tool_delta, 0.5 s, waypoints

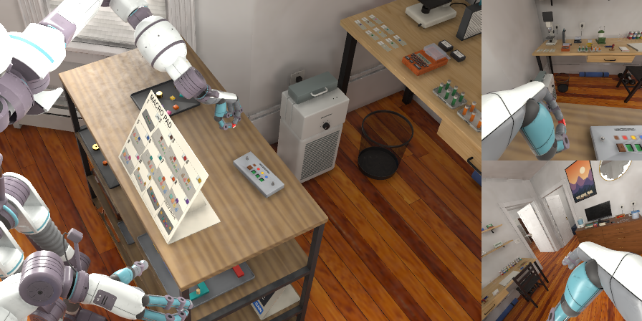R -139 1190 678, 60 58 54, 69 -4 -72, 119, tips 21 -14 152, 30 130 154, 6 130 155. L 9 1609 1566, 26 90 -35, -59 -14 -80, 1, tips 24 -41 133, 27 -71 136, 9 -55 82. Base. Camera 1702, 2 75 66, 100 -2 0

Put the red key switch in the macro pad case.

R500501500500500500500t500500500 L602554571502456520499t501496499i501503498m500500501 B500500500
